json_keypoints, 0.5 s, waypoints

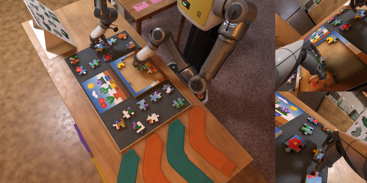R 582 -296 872, 0 0 -100, 100 -9 0, 30, tips 14 19 122, 16 83 123, 7 47 80, -11 44 71. L 445 -15 889, 2 -2 -100, -100 -1 -2, 26, tips 15 -21 122, 17 -78 124, 7 -49 68, -11 -47 61. Base. Camera 883 606 1896, -27 -41 -87, -83 56 0
{"right": {"points": [581.6, -295.9, 991.7, 557.1, -293.5, 871.6, 607.2, -297.9, 871.8], "thumb": [14.4, 18.5, 122.3], "index": [16.2, 83.1, 123.3], "middle": [6.6, 46.8, 80.0], "ring": [-10.7, 43.6, 71.4]}, "left": {"points": [443.3, -12.0, 1009.1, 422.5, -15.0, 888.8, 468.5, -14.6, 889.6], "thumb": [14.8, -21.1, 122.4], "index": [16.8, -78.0, 124.0], "middle": [6.8, -48.8, 68.2], "ring": [-11.0, -46.7, 60.7]}, "base": [0.0, 0.0, 0.000]}

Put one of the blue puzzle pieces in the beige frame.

{"right": {"points": [581.0, -293.1, 987.7, 556.7, -290.8, 867.5, 606.4, -295.1, 867.8], "thumb": [14.8, 18.5, 122.9], "index": [16.8, 81.7, 123.7], "middle": [6.6, 46.9, 80.0]}, "left": {"points": [443.8, -10.7, 1007.1, 431.4, -13.2, 886.8, 461.9, -13.1, 887.5], "thumb": [15.8, -33.7, 119.4], "index": [18.7, -65.0, 119.9], "middle": [6.8, -47.9, 68.8], "ring": [-11.0, -46.8, 60.6]}, "base": [0.0, 0.1, 0.000]}
